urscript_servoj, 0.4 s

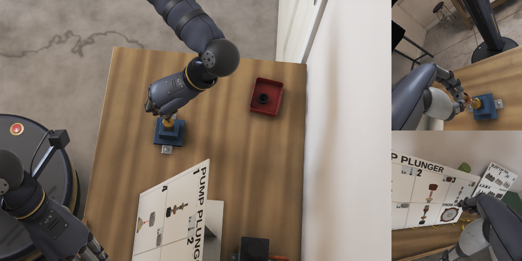R joints 97 14 -74 81 -120 93 -118, 622 -8 312, 0 0 -100, 100 0 0, 96, tips 15 -12 123, 21 106 124, 4 106 125, -13 107 122, -28 104 102. L joints 82 52 -78 68 119 -106 -107, 513 343 148, -1 0 -100, 61 79 -1, 13, tips 15 -34 124, 23 -62 125, 6 -62 125, -10 -42 56, -22 -42 51. Torso joints 719. Base. Camera 927 -73 1360, -25 31 -92, 77 64 1
servoj([1.6968, 0.2514, -1.2883, 1.4150, -2.0885, 1.6182, -2.0629]) # right
rq_move(0) # right
set_thumb([0.015, -0.012, 0.123]) # right
set_index([0.021, 0.106, 0.124]) # right
set_middle([0.004, 0.106, 0.125]) # right
set_ring([-0.013, 0.107, 0.122]) # right
set_little([-0.028, 0.104, 0.102]) # right
servoj([1.4225, 0.9152, -1.3665, 1.1794, 2.0711, -1.8498, -1.8662]) # left
rq_move(221) # left
set_thumb([0.015, -0.034, 0.124]) # left
set_index([0.023, -0.062, 0.125]) # left
set_middle([0.006, -0.062, 0.125]) # left
set_ring([-0.010, -0.042, 0.056]) # left
set_little([-0.022, -0.042, 0.051]) # left
set_torso([0.719])
set_base([0.000, 0.000, 0.0000])

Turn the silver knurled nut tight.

servoj([1.6976, 0.2497, -1.2887, 1.4167, -2.0889, 1.6201, -2.0603]) # right
servoj([1.3955, 1.0539, -1.3528, 1.3280, 2.1151, -1.5943, -1.5218]) # left
rq_move(212) # left
set_thumb([0.015, -0.032, 0.124]) # left
set_index([0.024, -0.064, 0.125]) # left
set_middle([0.006, -0.064, 0.125]) # left
set_ring([-0.011, -0.042, 0.056]) # left
set_little([-0.021, -0.041, 0.052]) # left
set_base([0.000, 0.000, -0.0002])
